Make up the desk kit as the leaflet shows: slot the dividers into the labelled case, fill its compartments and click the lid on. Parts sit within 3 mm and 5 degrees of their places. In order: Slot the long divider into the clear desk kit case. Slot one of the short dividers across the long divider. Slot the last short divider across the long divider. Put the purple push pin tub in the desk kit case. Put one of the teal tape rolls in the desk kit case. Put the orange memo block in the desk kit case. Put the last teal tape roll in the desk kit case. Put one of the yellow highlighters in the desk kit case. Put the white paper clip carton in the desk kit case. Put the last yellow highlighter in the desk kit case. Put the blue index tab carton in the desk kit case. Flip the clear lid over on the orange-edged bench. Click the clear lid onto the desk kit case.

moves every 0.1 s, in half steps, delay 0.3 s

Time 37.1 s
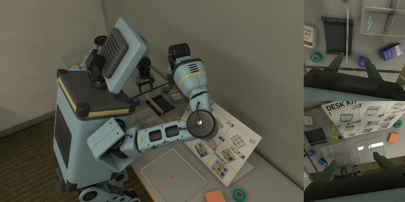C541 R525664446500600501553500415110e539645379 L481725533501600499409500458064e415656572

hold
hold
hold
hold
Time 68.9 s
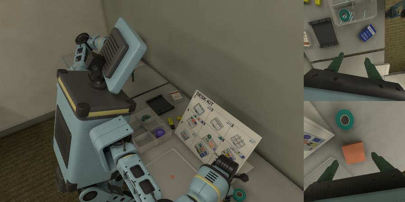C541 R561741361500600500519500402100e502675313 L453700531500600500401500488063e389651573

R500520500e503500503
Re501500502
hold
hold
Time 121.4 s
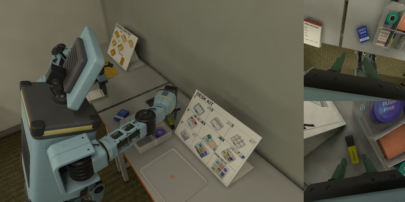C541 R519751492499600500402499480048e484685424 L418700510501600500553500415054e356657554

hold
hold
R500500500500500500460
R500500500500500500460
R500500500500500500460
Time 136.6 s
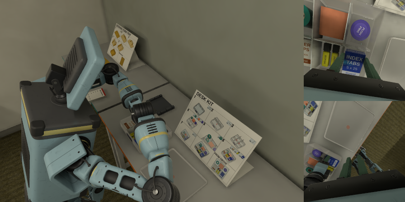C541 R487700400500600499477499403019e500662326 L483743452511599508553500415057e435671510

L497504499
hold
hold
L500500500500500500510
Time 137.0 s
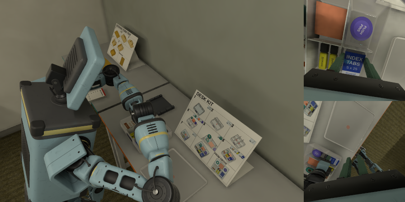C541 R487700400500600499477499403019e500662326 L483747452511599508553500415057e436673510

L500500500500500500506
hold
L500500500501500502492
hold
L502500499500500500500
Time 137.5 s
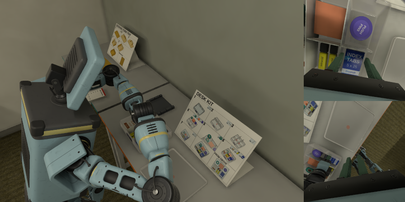C541 R487700400500600499477499403019e500662326 L483747452511599507553500415062e436673510

hold
L500500500
hold
hold
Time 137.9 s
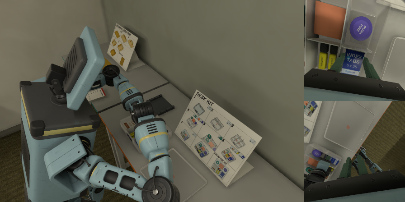C541 R487700400500600499477499403019e500662326 L483747452511599508553501415054e436673510

L500478500
L500456500
L500442500
L500438500
L501446502
L501460502
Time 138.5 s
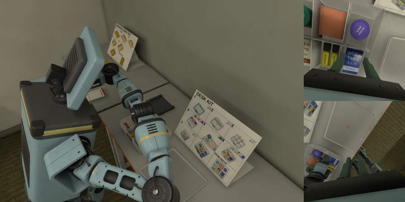C541 R487700400500600499477499403019e500662326 L483740452511599508553501415054e435671510

L500476500
hold
hold
hold
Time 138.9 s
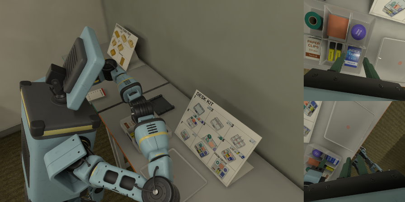C541 R487700400500600499477499403019e500662326 L483730452511599508553501415054e434665511

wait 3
R502506506500516500540 L479492520500508500500
R503512509500530500540 L457480540499516503500
R503514514500534500540 L441472555499520504500
R505514513500534500527 L433470562499522504500
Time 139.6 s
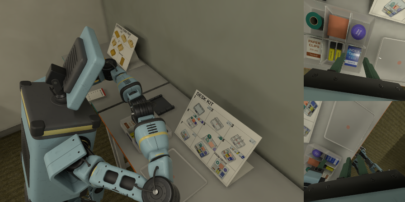C541 R487700400500600500475499403019e500662326 L483729452511599508552501415054e434664511

R506516511500536500500 L429468565498524505500e435478574
R505516513500536500500e503498509 L428466566498526507500e428478572
R505514513499536498500 L426466566500526506500e425484564
R505514513499536498500 L428466566499526504500e419486560
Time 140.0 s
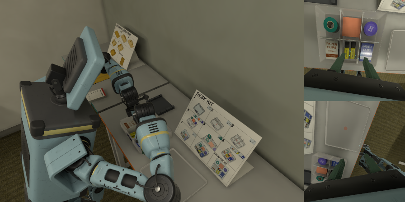C541 R488703403499600500451499413060e501663328 L469723465510599505538501408054e425661525

R504516511500534500500 L428470566498524507500
R504514511500534500500 L428468566500524506500
R504516511500536500500 L428468566500526506500
R505514513500536500500 L428466566500526506500
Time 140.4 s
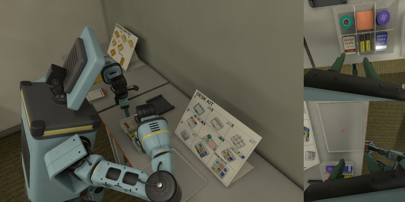C541 R489707406500600499429499430060e503663331 L453716479508600503519501402054e408657539

R505514513500534500500 L428466566498526505500e395496532
R505514513500534500500 L428468567498524505500
R504514511499536498500 L429468565500524506500
R504514511499536498500e503496509 L436470558500524506500
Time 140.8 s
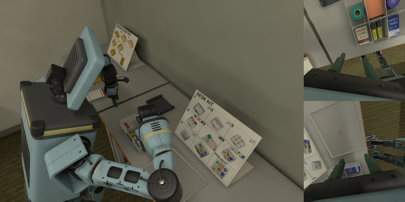C541 R490710408499600500412499452060e504664333 L437708494504600501499501400054e387657550

R507516513500534500500e503498509 L449476548499518504500
R507516513502534499500e503500508 L465482533501512502500
R504516511500536500500 L483492517501506502500
R507512513500536500500 L496498506501502502500
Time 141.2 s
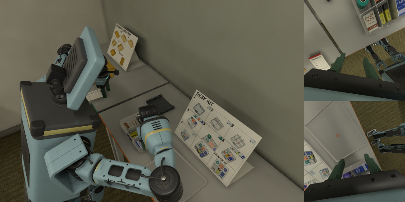C541 R491713411500600500403500477060e505664335 L422702507501600500482500402054e364658554

R507516513500534500500
R504516511500534500500
R504514511500536500500
R505514513499536498500
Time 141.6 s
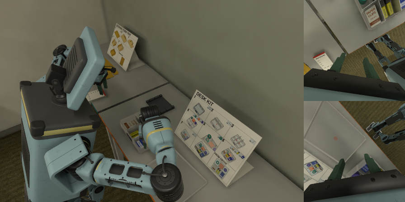C541 R492717414500600500400500505060e506665338 L419700510500600500477500403054e357659554

R505514513499534498500
R505516513500534500500 L500500500
R505516513500536500500
R504514511500536500500
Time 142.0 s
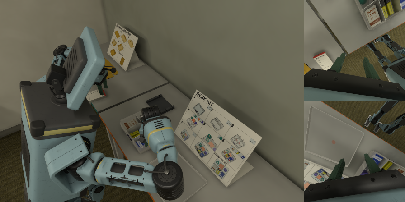C541 R493720417500600500405500532060e507666341 L419700510500600500478500403054e357659554

R504514511500534500500e503496508
R507514513502534499500e501496510
R507514513502536499500e502504512
R504516511500534500500
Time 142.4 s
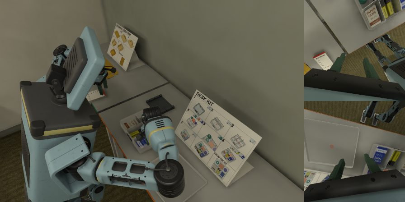C541 R494723419500600500417500556060e508668343 L419700510500600500478500403054e357659554

R503514509500530500500
R503510509500524500500
R502504506500514500500
hold
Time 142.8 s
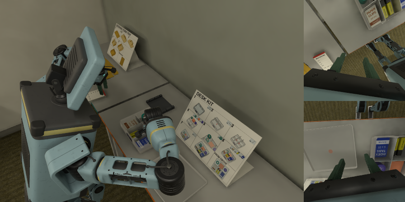C541 R495727422500600500435500576060e508668346 L419700510500600500478500403054e357659554

R500500500
hold
hold
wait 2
R500530500500500500470
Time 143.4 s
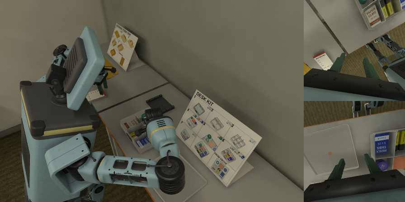C541 R496728423500600500442500581060e508669347 L419700510500600500478500403054e357659554

R500562500
R500578500
R501580502
R500570500e500526513
R500554500e501518508
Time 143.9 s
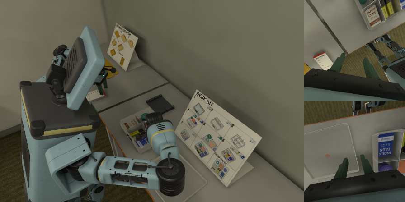C541 R496737423500600500442500581031e509672347 L419700510500600500478500403054e357659554

R500542500
R500538500
R500522500
hold
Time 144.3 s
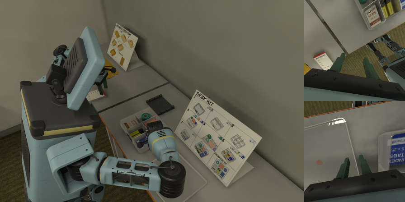C541 R496751423500600500442500581030e509679349 L419700510500600500478500403054e357659554

hold
R500500500499500498470
hold
hold
hold
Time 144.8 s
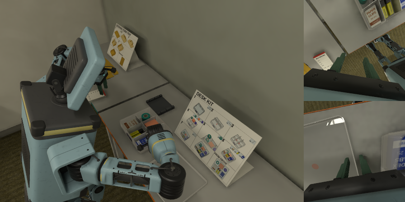C541 R496755423500600500442500581030e509681349 L419700510500600500478500403054e357659554

hold
hold
R503466501512502511500
R503432501524502519500
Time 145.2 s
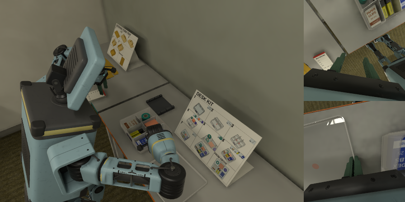C541 R496755423501600500442501581003e509681349 L419700510500600500478500403054e357660554

R502412499532500525500
R502404499535500526500
R506400500537502527500
R509402501539502527500e470482438
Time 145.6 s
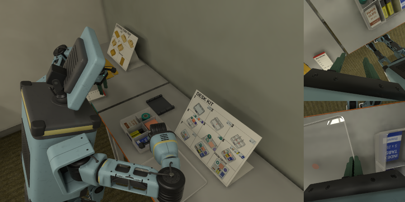C541 R496745423491599512443486581003e508679343 L419700511500600500478500403054e357660554

R511406500539500527500
R513408502537500527500
R515416501537502527500
R518418502539504527500
